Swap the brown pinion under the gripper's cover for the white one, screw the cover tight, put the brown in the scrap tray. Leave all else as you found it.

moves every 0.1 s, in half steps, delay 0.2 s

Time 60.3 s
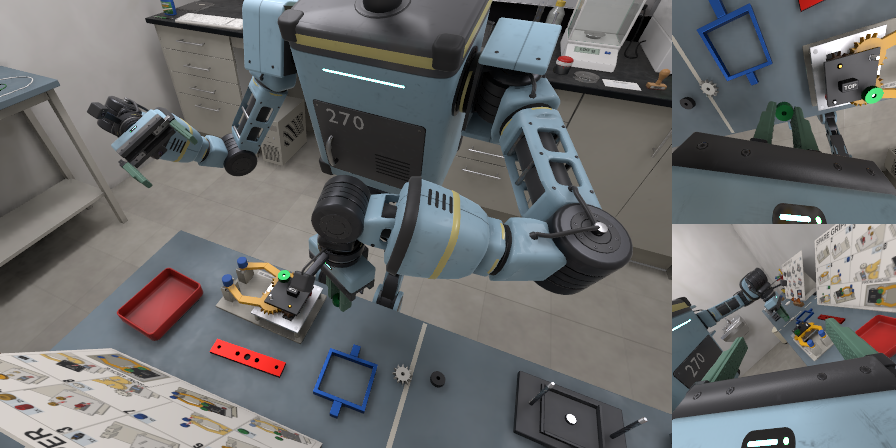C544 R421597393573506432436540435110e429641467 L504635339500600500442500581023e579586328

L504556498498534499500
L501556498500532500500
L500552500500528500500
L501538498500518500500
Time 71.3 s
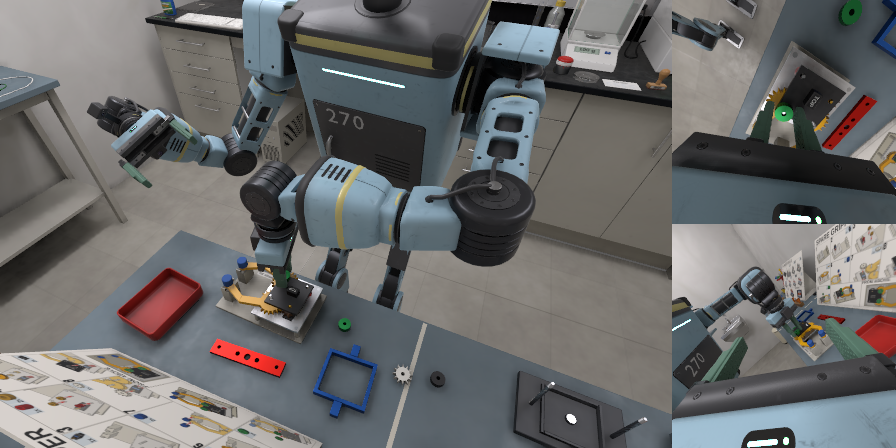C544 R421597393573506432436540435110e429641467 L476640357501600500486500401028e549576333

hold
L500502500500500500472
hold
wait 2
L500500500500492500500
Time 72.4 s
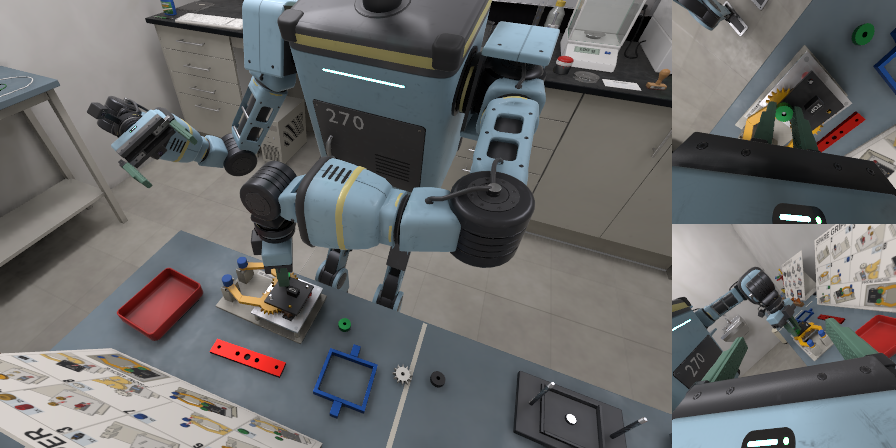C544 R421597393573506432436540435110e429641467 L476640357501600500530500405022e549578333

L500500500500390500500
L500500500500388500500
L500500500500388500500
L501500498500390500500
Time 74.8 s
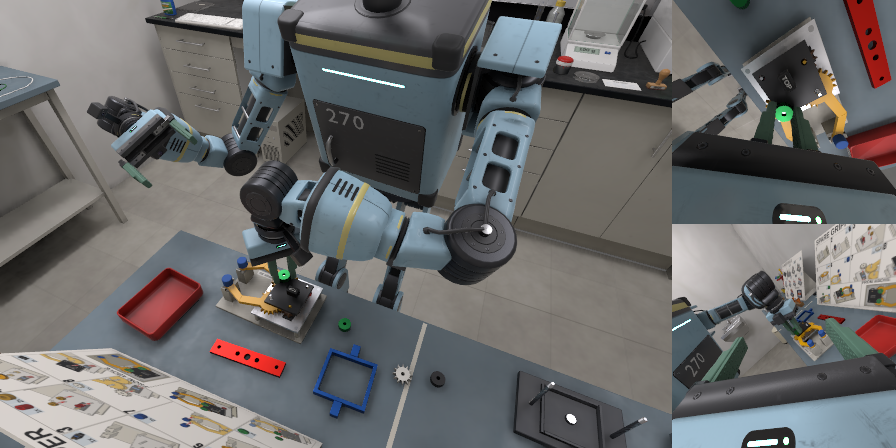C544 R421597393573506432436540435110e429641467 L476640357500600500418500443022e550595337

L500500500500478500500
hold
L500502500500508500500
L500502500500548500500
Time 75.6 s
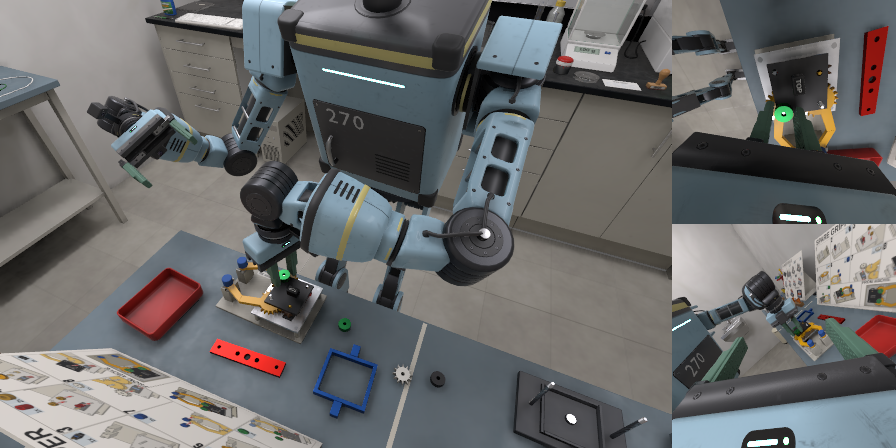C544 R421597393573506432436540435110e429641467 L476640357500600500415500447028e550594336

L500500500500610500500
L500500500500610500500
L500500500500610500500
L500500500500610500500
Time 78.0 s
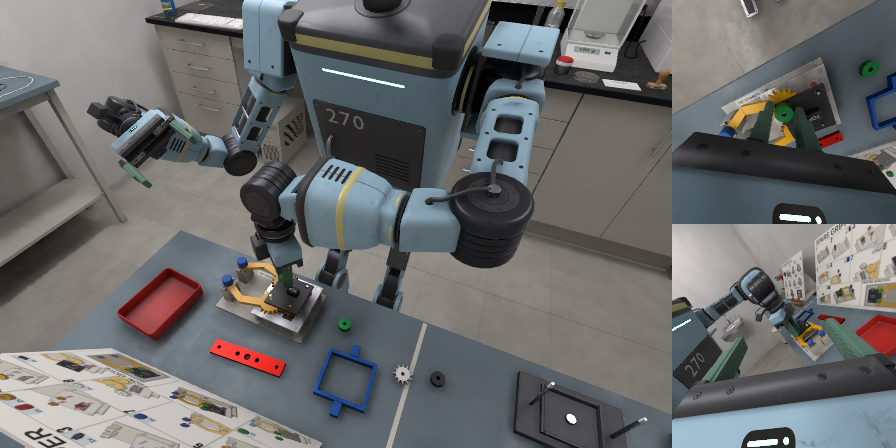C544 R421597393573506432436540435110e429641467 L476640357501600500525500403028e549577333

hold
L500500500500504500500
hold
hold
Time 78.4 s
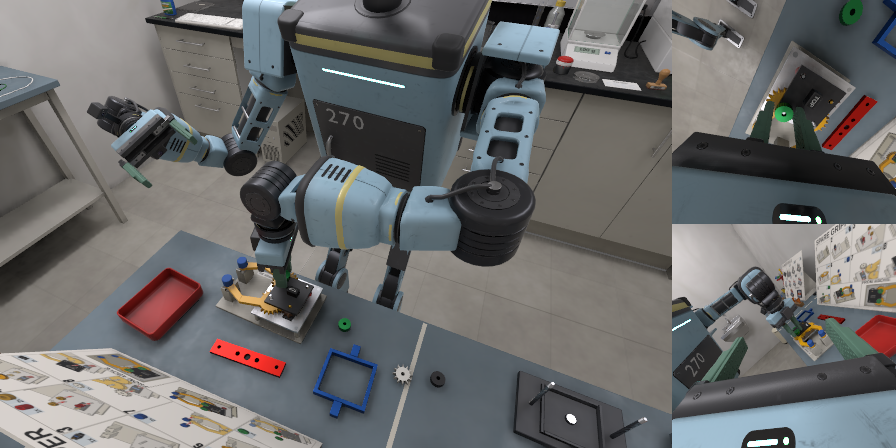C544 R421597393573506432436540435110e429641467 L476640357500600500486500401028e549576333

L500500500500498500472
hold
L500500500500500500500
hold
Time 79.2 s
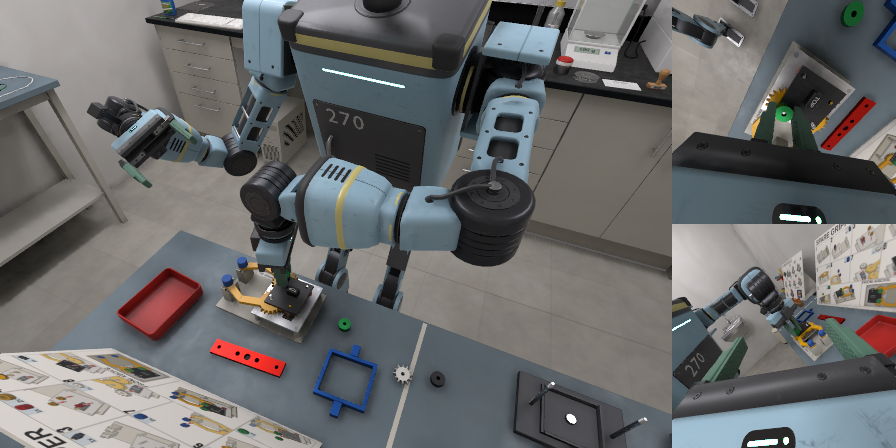C544 R421597393573506432436540435110e429641467 L476640357500600500501500400022e549577333

L500500500500390500500
L500500500500390500500
L500500500500390500500
L500500500500390500500
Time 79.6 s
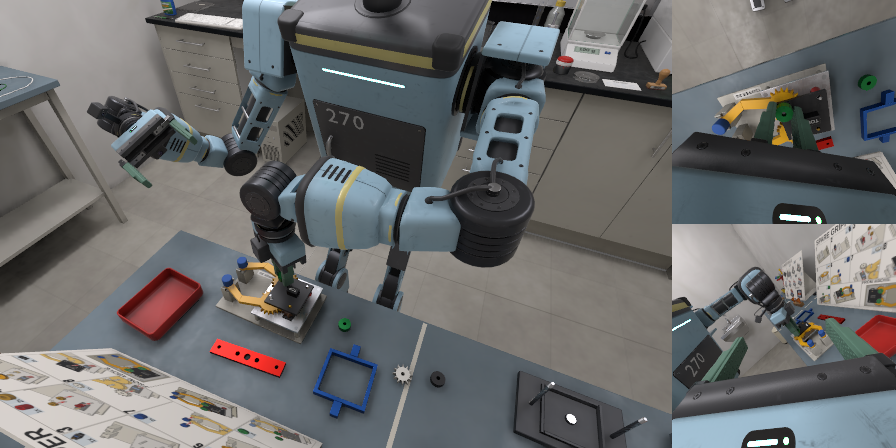C544 R421597393573506432436540435110e429641467 L476640357501600500574499432022e549578333

L500500500500388500500
L500500500500390500500
L500500500500388500500
L500500500500388500500
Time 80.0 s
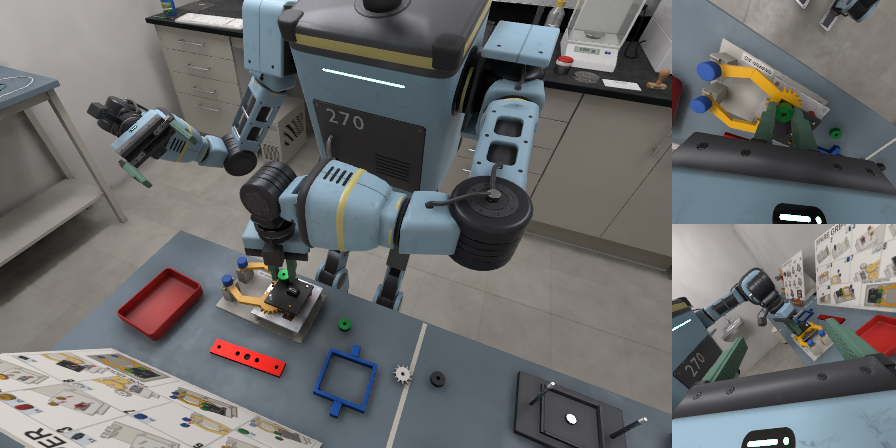C544 R421597393573506432436540435110e429641467 L476640357501600500600499509022e550580333

L500500500500390500500
L500500500500390500500
L500500500500390500500
L500500500500388500500
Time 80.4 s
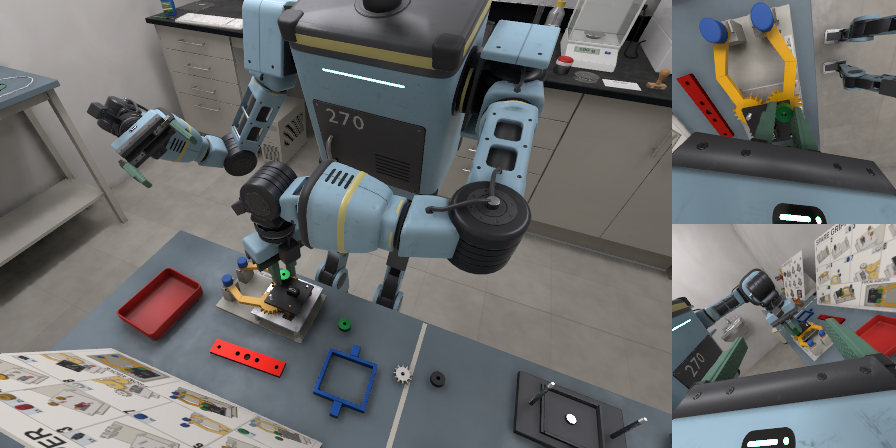C544 R421597393573506432436540435110e429641467 L476640357500600500560500580022e550582333

L500500500500390500500
L500500500500390500500
L500500500500390500500
L500500500500390500500
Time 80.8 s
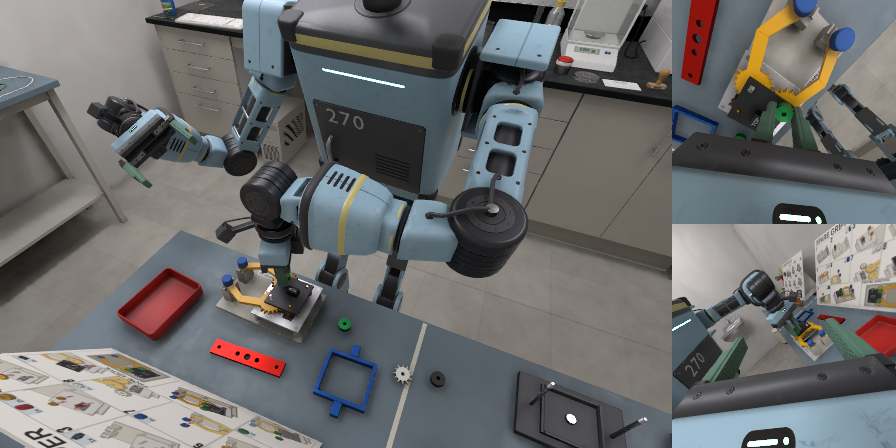C544 R421597393573506432436540435110e429641467 L476640357500600500491500600022e550584334

L500500500498390499500
L500500500498390499500
L500500500500390500500
L501500498500390500500
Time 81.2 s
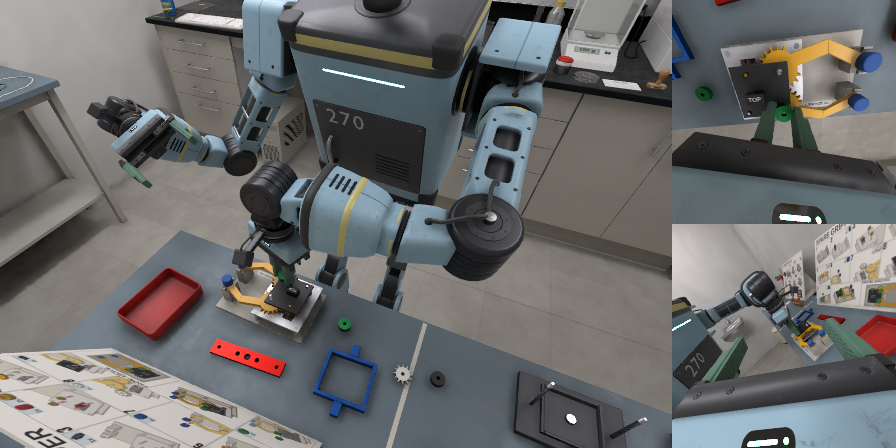C544 R421597393573506432436540435110e429641467 L476640357501600500420501560022e550588335

L501500498500390500500
L500500500500388500500
L500500500500390500500
L500500500500390500500
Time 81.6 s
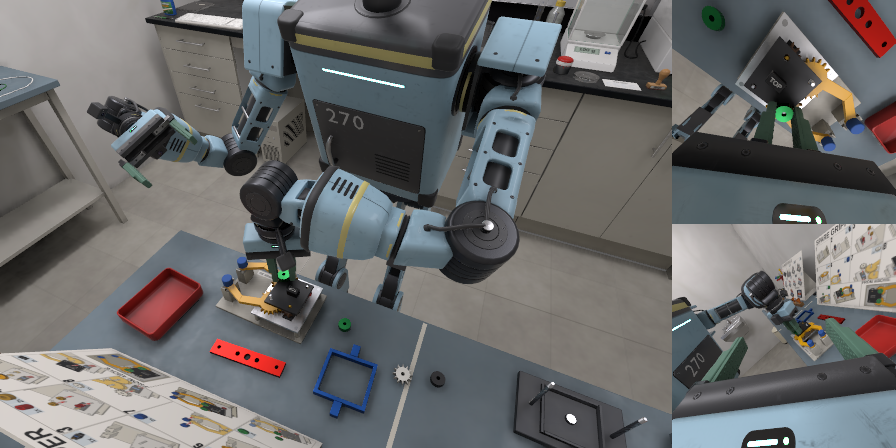C544 R421597393573506432436540435110e429641467 L476640357501600500402501481022e550592336

L501500498500398500510
L501500498500436500506
L501500498498476499500
hold
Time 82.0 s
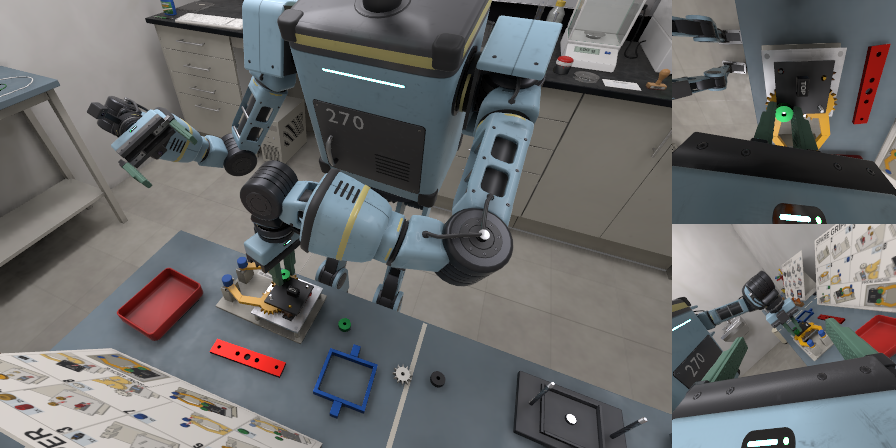C544 R421597393573506432436540435110e429641467 L476640357500600500444500417028e550597337

L499502502500508500500
L499500502502548501500
L500500500500588500500
L501500498500606500500
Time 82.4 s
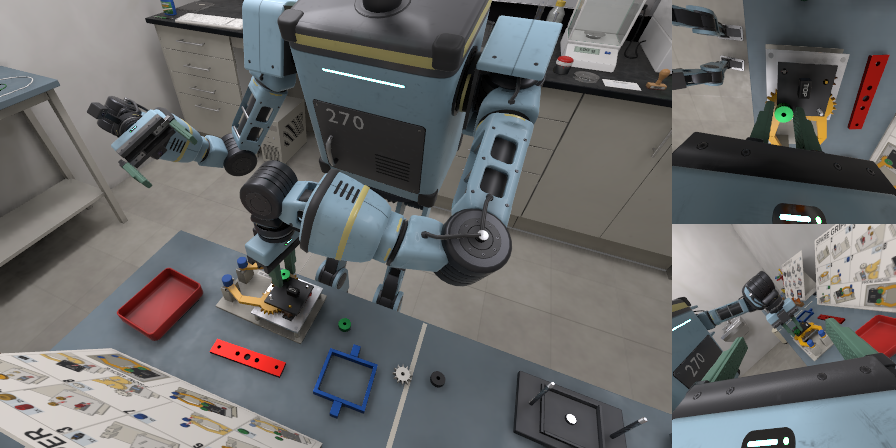C544 R421597393573506432436540435110e429641467 L476640357501600500434500425028e550596337

L500500500500610500500
L500498500500612500500
L499498502500610500500
L500500500500610500500
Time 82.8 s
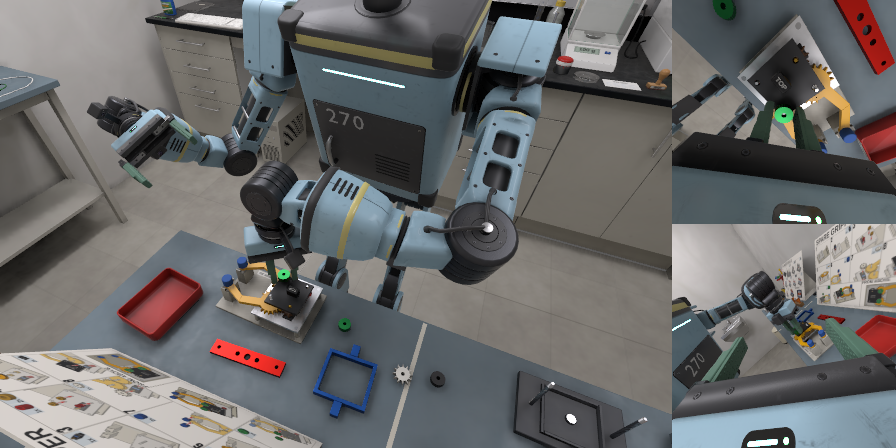C544 R421597393573506432436540435110e429641467 L476640357500600500400500497028e550591336

L500500500500610500500
L500500500500612500500
L500500500501610498500
L500500500501610498500
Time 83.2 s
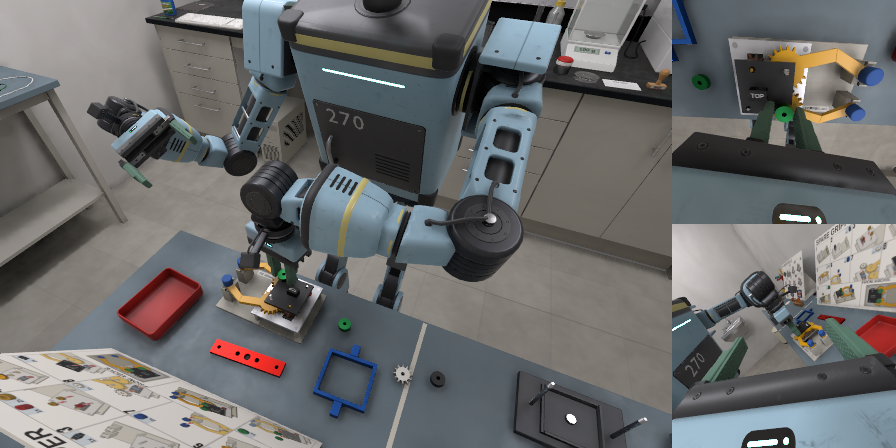C544 R421597393573506432436540435110e429641467 L476640357500600500431500572028e550588334

L500500500500610500500
L500500500500610500500
L500500500500610500500
L500498500500610500500
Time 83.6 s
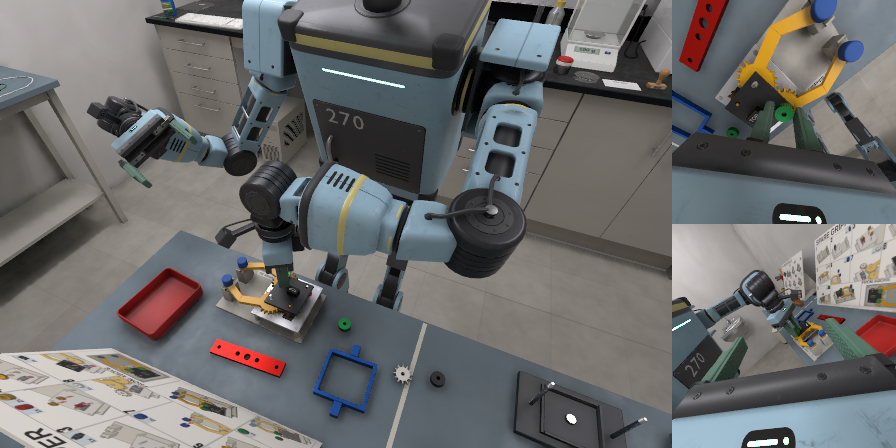C544 R421597393573506432436540435110e429641467 L476640357501600500507500600028e550584334

L500500500500610500500
L500500500501610498500
L500500500501612498500
L500500500502610501500
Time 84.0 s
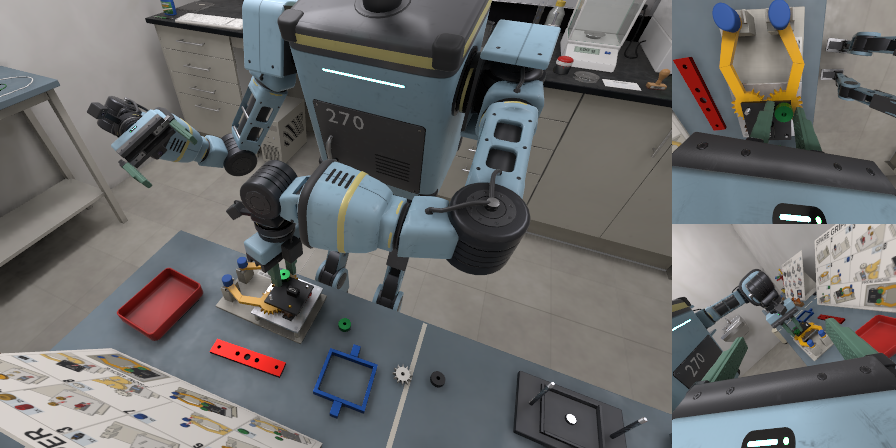C544 R421597393573506432436540435110e429641467 L476640357501600499579500562028e550582333

L500500500502610501500
L500498500500610500500
L500500500500610500500
L500500500500610500500
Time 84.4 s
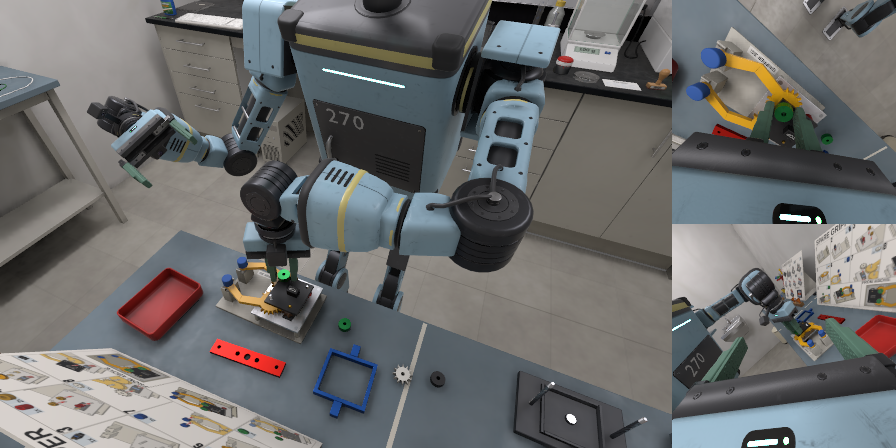C544 R421597393573506432436540435110e429641467 L476640357500600500599500483028e550579333

L500500500500610500500
L500500500500610500500
L500500500498610499500
L500500500498612499500
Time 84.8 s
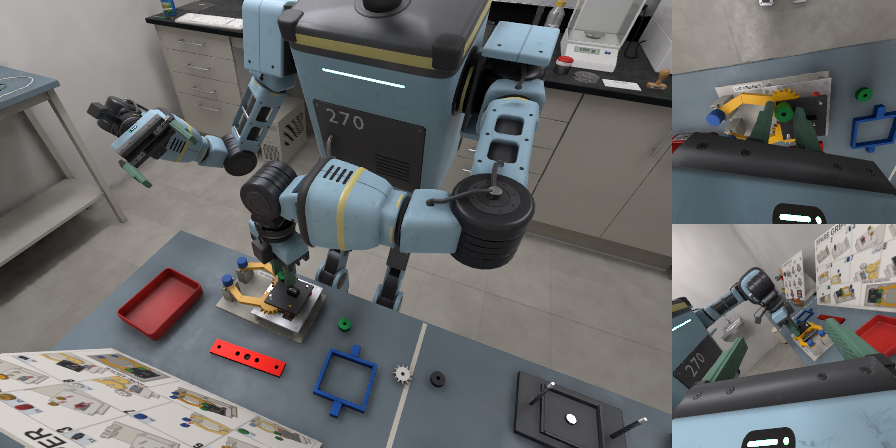C544 R421597393573506432436540435110e429641467 L476640357500600500554500416028e550578333

L500500500500604500500
L500500500500564500500
L500500500500522500500
L500500500
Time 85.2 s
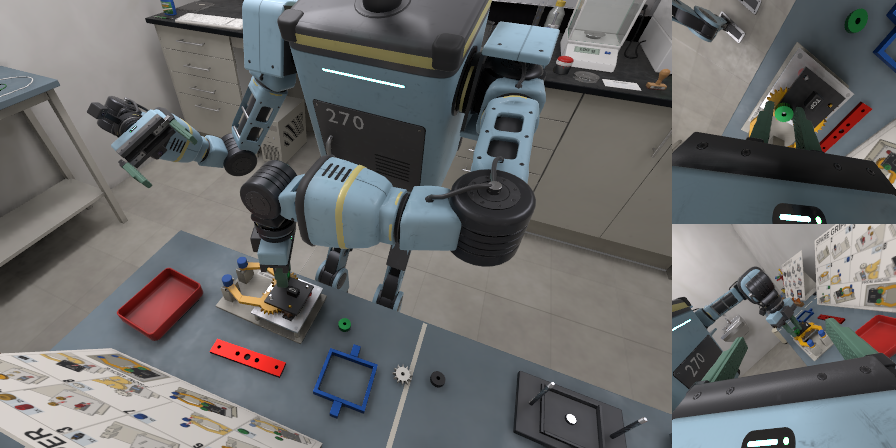C544 R421597393573506432436540435110e429641467 L476640357500600500488500401028e549576333

hold
L500500500500500500472
hold
hold
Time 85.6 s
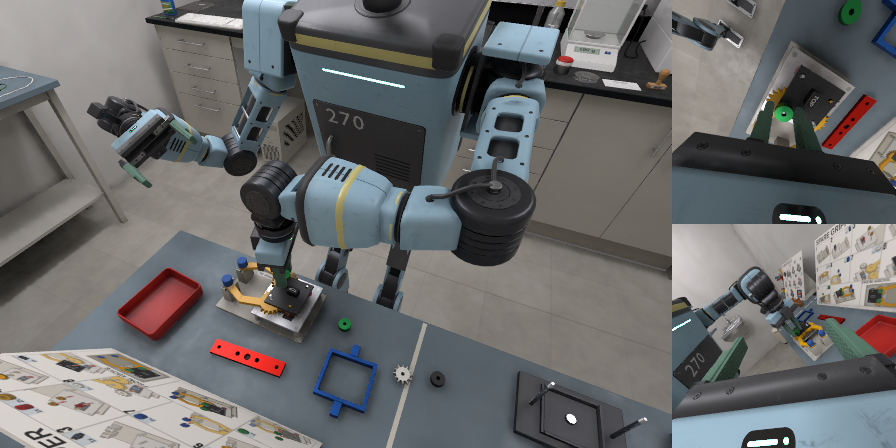C544 R421597393573506432436540435110e429641467 L476640357500600500486500401023e549576333

hold
L500500500500492500500
L500500500500452500500e498496499
L500500500500412500500
L500500500500394500500
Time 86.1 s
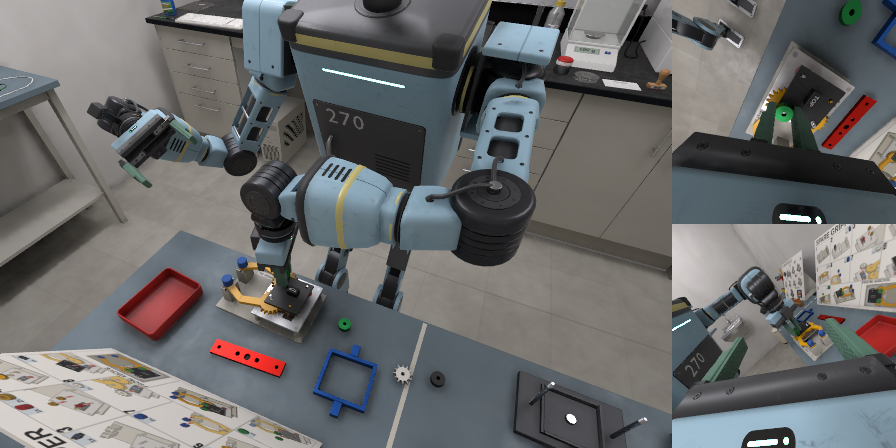C544 R421597393573506432436540435110e429641467 L476640357500600500488500401023e549576333

L500500500500390500500
L500500500500390500500
L500500500500390500500
L500500500500388500500
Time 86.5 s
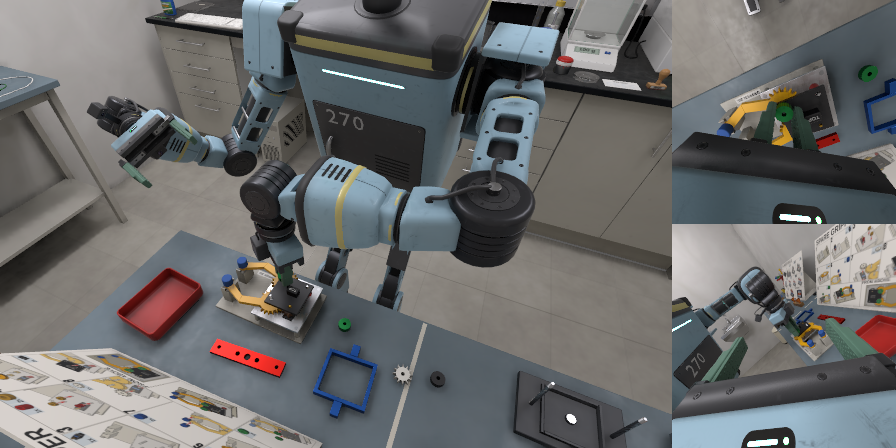C544 R421597393573506432436540435110e429641467 L476640357501600500566499425023e549577333

L500500500500390500500
L500500500500390500500
L500500500500390500500
L501500498500390500500
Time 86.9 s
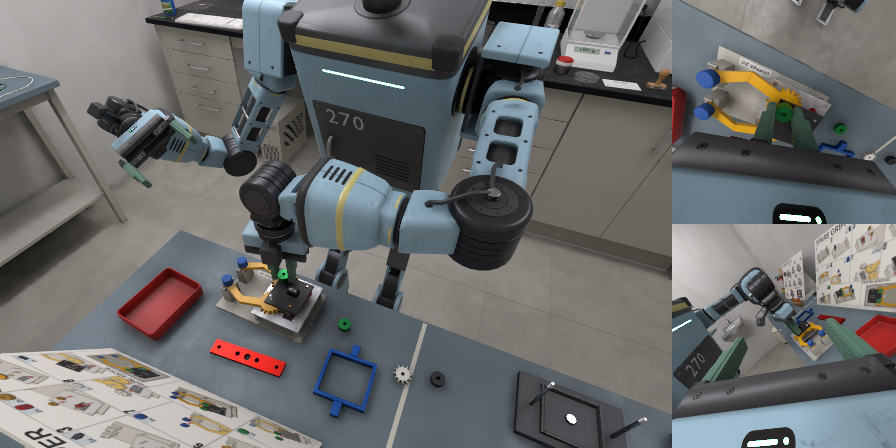C544 R421597393573506432436540435110e429641467 L476640357501600500600499499023e549580333

L501500498499388502500
L501500498499388502500
L500500500500388500500
L500500500500388500500
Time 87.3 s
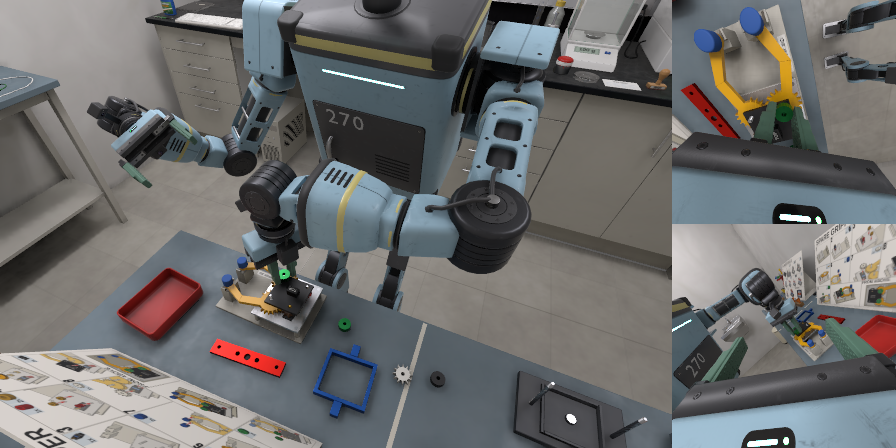C544 R421597393573506432436540435110e429641467 L476640357501600500575500566023e550581333

L500500500500390500500
L501500498500390500500
L501500498500390500500
L500500500498390499500
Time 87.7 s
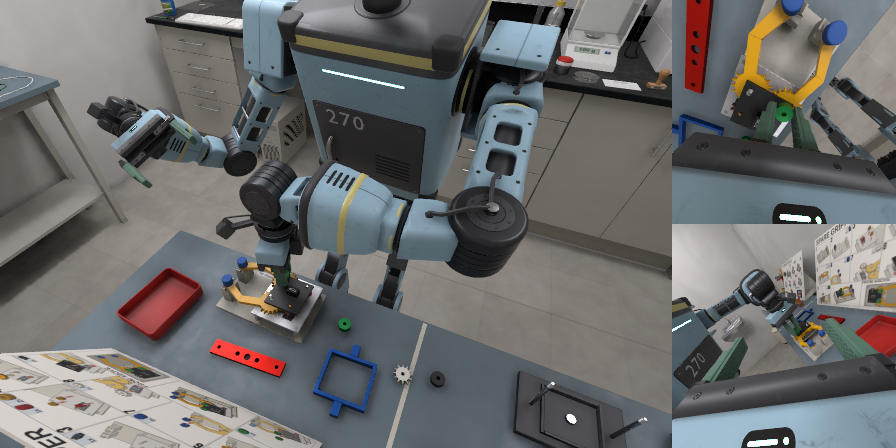C544 R421597393573506432436540435110e429641467 L476640357501600500491500600023e550585334

L500500500498388499500
L500500500500388500500
L500500500500390500500
L500500500500390500500
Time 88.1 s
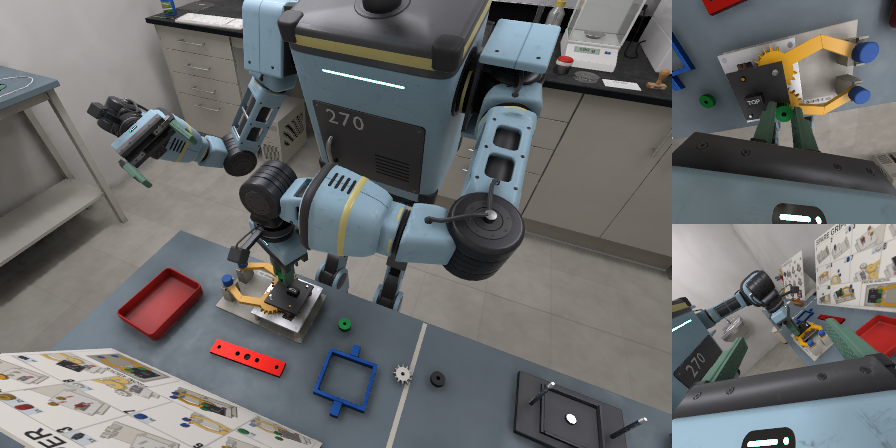C544 R421597393573506432436540435110e429641467 L476639357501600500420500560023e550588334

L500500500498390499500
L500500500498390499500
L500500500500390500500
L500500500500390500500
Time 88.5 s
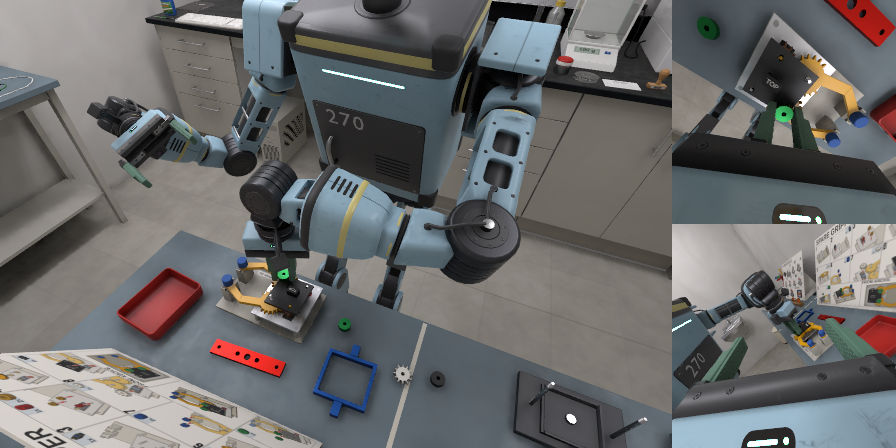C544 R421597393573506432436540435110e429641467 L476639357501600500402501481023e550592336

L500500500500396500510
L500500500500436500506
L500500500500478500500
L500500500500496500500
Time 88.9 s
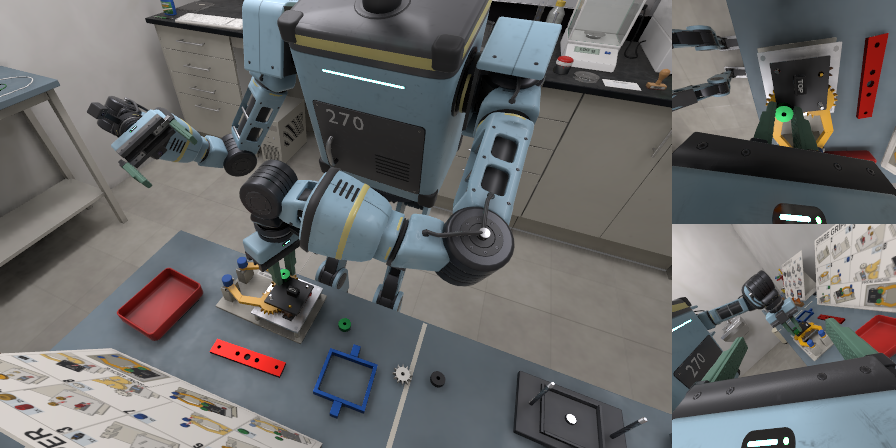C544 R421597393573506432436540435110e429641467 L476639357501600500438500422023e550596337

L500500500500508500500
L500500500500548500500
L500500500500588500500
L501500498500606500500
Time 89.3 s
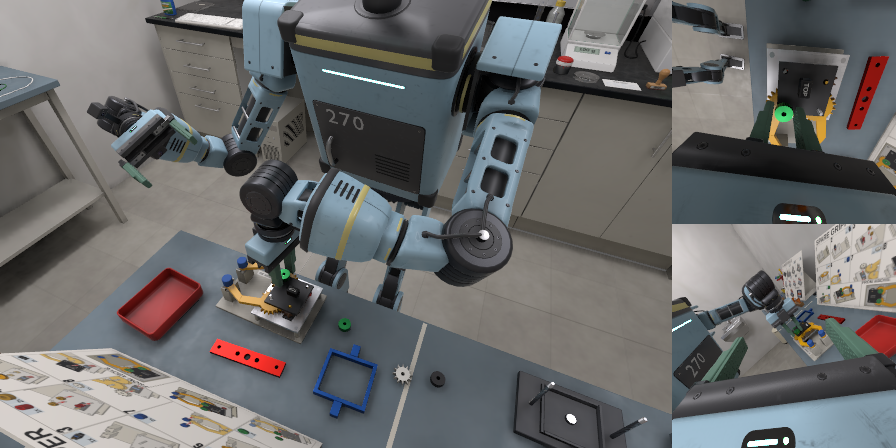C544 R421597393573506432436540435110e429641467 L476639357501600500440500420029e550595337

L500500500500610500500
L500500500500610500500
L500500500500610500500
L500500500500610500500
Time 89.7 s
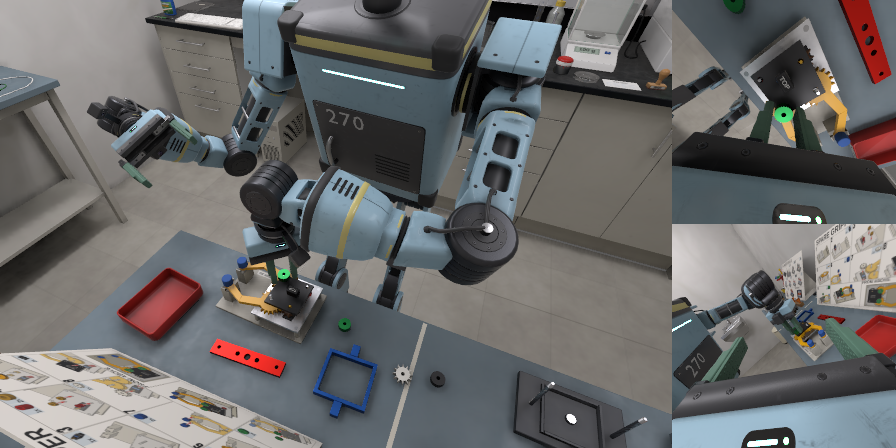C544 R421597393573506432436540435110e429641467 L476639357501600500401501486029e550591335

L500500500500610500500
L500498500500610500500
L500498500500610500500
L500500500500612500500
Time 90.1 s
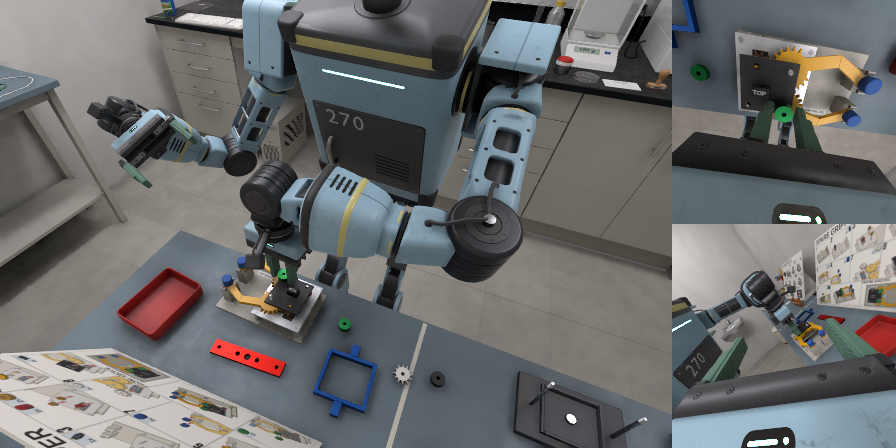C544 R421597393573506432436540435110e429641467 L476639357500600500423501564029e550587334

L500500500501610498500
L500500500501610498500e499478497
L500500500500610500500
L500500500500610500500
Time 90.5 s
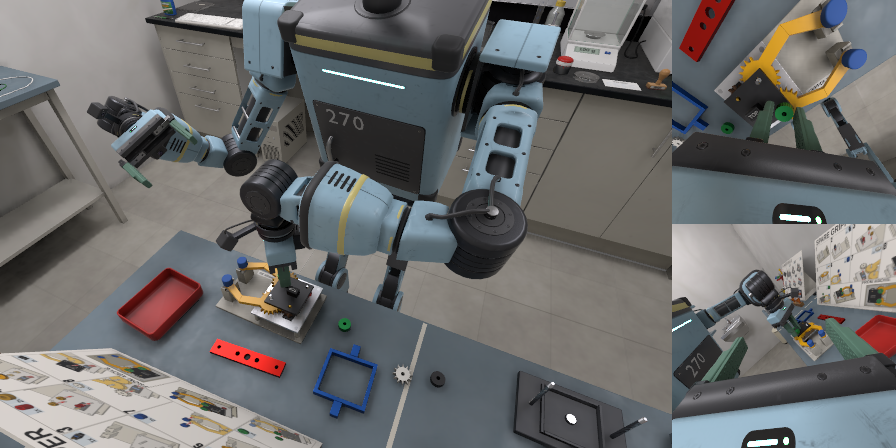C544 R421597393573506432436540435110e429641467 L476639357501600500496500600029e550583334

L500500500500610500500
L498498499500612500500
L500500500500610500500
L500500500501610498500
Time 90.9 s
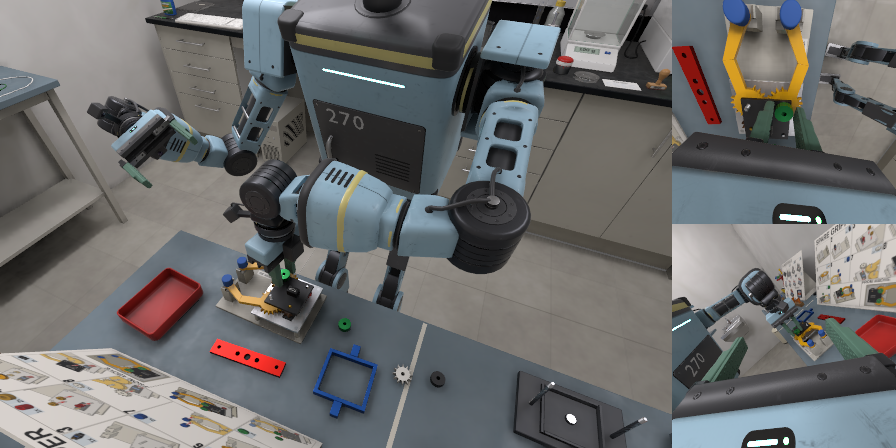C544 R421597393573506432436540435110e429641467 L476639357501600499572500570029e550580333

L500500500501610498500
L500500500500610500500
L500500500500610500500
L500500500500610500500
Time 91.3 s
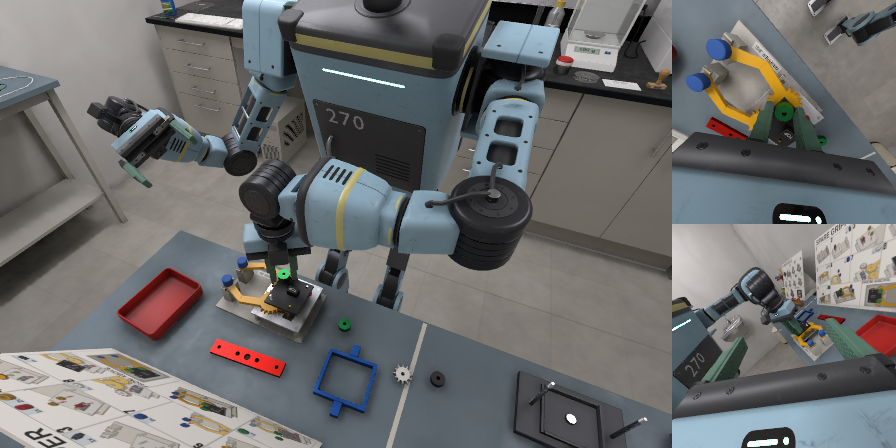C544 R421597393573506432436540435110e429641467 L476639357501600500600499494029e549579333

L500500500500612500500
L500500500501610498500
L500500500501610498500
L500500500500612500500
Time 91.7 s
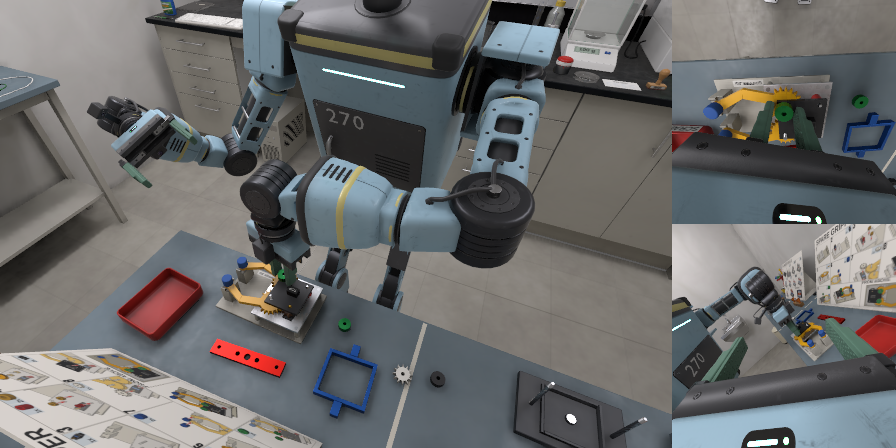C544 R421597393573506432436540435110e429641467 L476639357500600499562499422029e549577333

L500500500500604500500
L500500500500564500500
L500500500500522500500
hold
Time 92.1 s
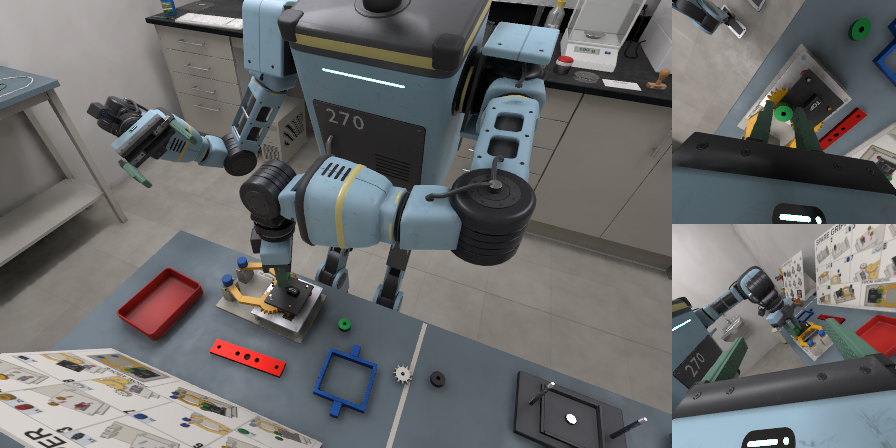C544 R421597393573506432436540435110e429641467 L476639357501600500496500400029e549576333

hold
L500500500500500500471
hold
hold
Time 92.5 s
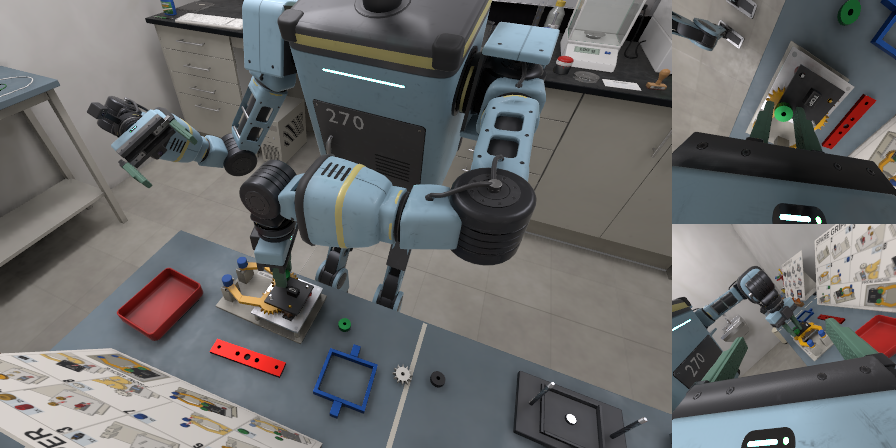C544 R421597393573506432436540435110e429641467 L476639357501600500486500401029e549576333

hold
L500500500500492500500
L500500500500456500500
L500500500500416500500
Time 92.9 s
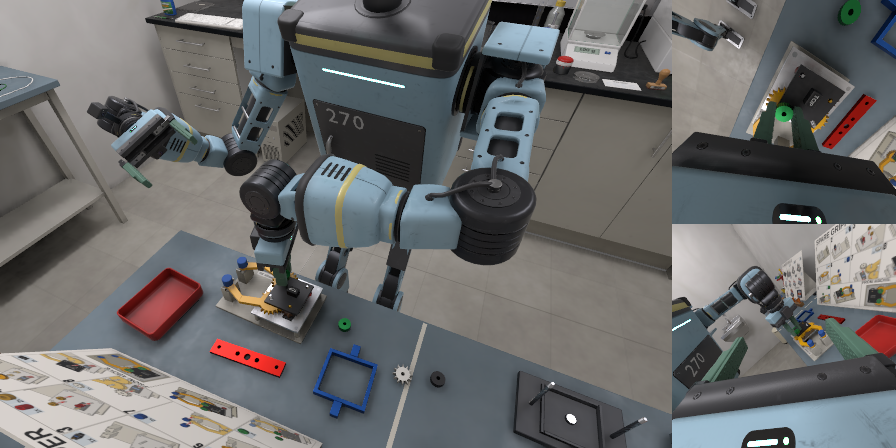C544 R421597393573506432436540435110e429641467 L476639357501600500487500401023e549576333

L500500500500398500500
L500500500500396500500
L500500500500396500500
L500500500500394500500
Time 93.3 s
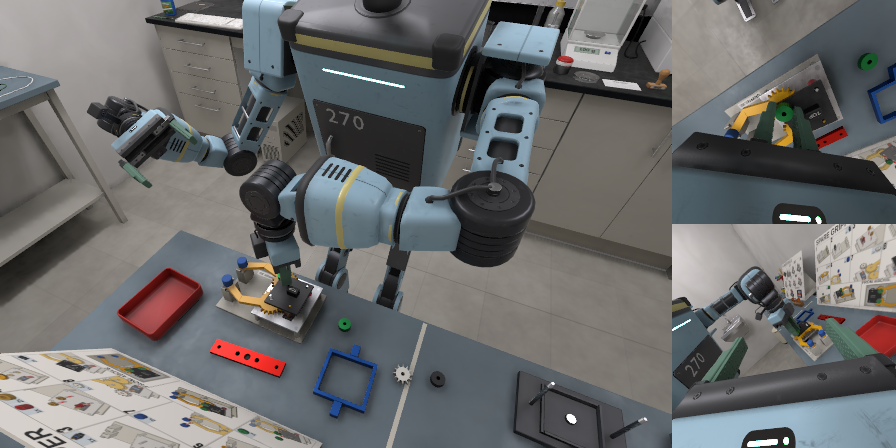C544 R421597393573506432436540435110e429641467 L476639357501600500555500416023e549577333

L500500500500394500500e500500500
L500500500500396500500
L500500500500396500500
L500500500500396500500
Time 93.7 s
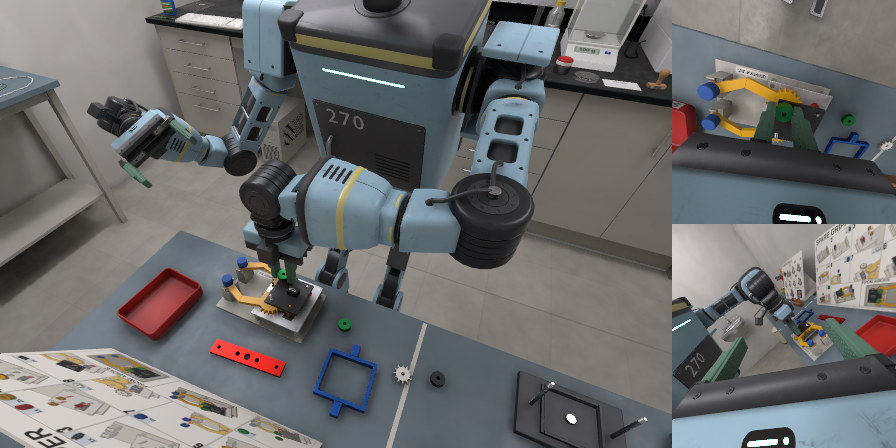C544 R421597393573506432436540435110e429641467 L476639357501600500596499471023e549578333

L500500500500394500500
L500500500500396500500
L500500500500396500500
L500500500500396500500
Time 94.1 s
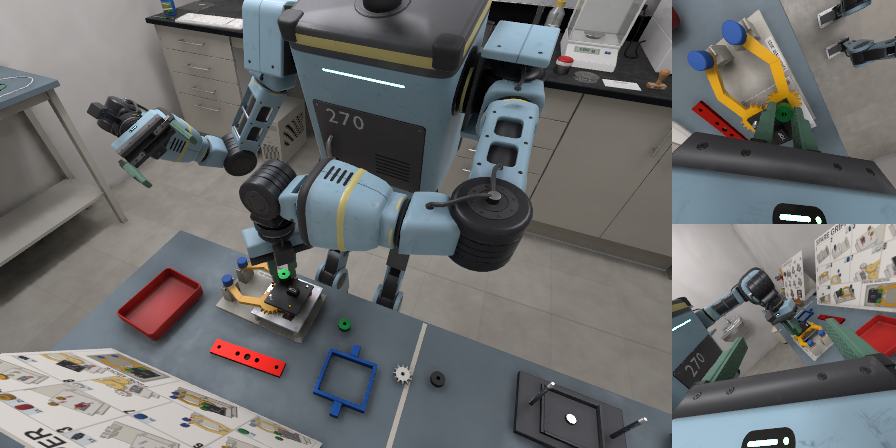C544 R421597393573506432436540435110e429641467 L476639357501600500583499556023e550580333

L500500500500396500500
L500500500500396500500
L500500500498396499500
L500500500498394499500
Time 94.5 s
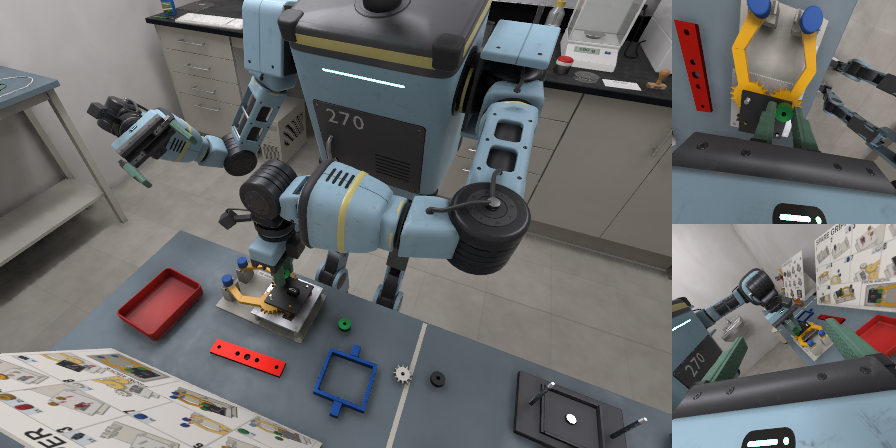C544 R421597393573506432436540435110e429641467 L476639357500600500519500598023e550583333

L500500500500396500500
L500498500500396500500
L500498500500396500500
L500498500500394500500
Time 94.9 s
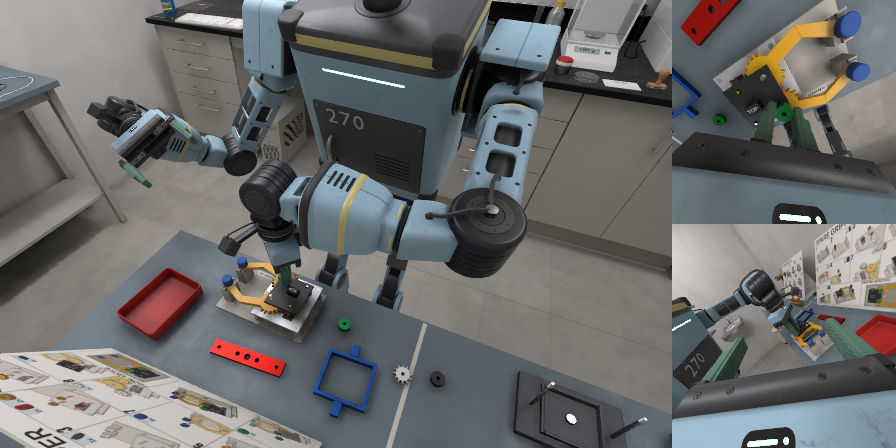C544 R421597393573506432436540435110e429641467 L476639357501600500444500583023e550586334

L500496500498396499500
L500496500498394499500
L500494500499394502500
L500494500500402500500
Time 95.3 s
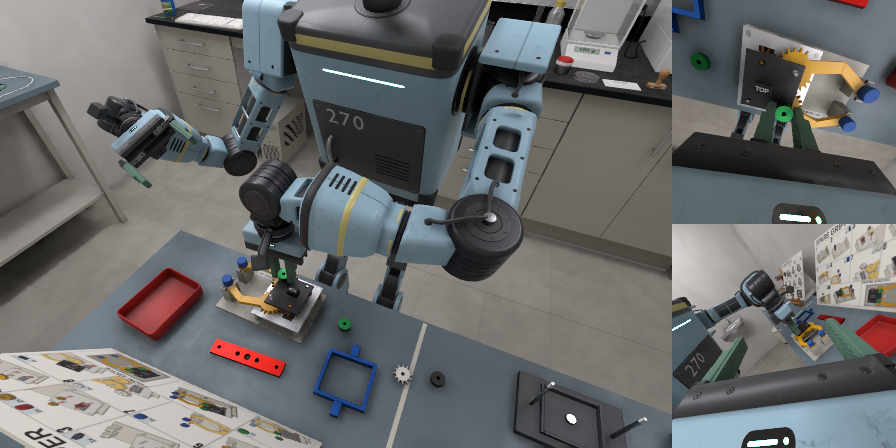C544 R421597393573506432436540435110e429641467 L476639357501600500404501527023e550588335

L500500500500440500500
L500502500500480500500
hold
hold
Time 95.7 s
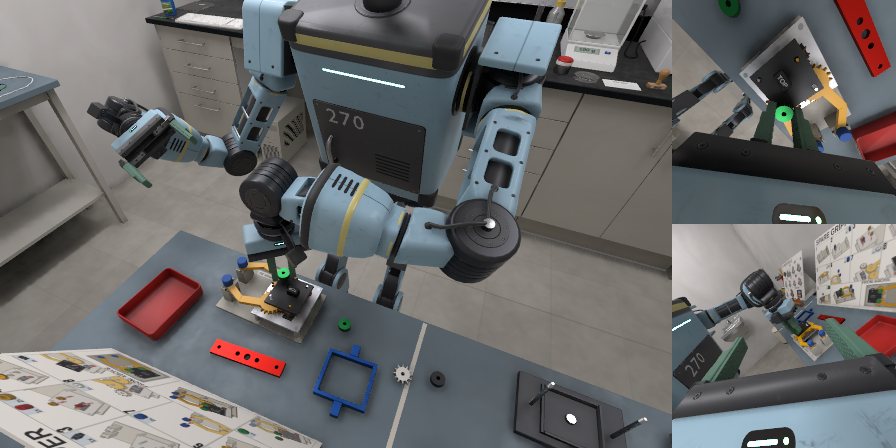C544 R421597393573506432436540435110e429641467 L476638357500600500404500471023e550591335

L502484501500504500500
L503470499500510500500
L513466494500520500500
L528472490501532498500
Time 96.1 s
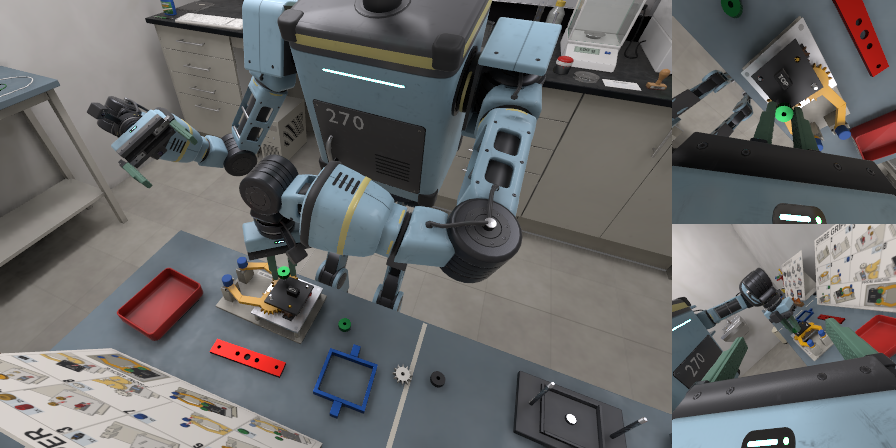C544 R421597393573506432436540435110e429641467 L476635357500600500403500474023e550589335

L544482484501536498500
L554494480500536500500
L558500478500536500500
L560500477500538500500
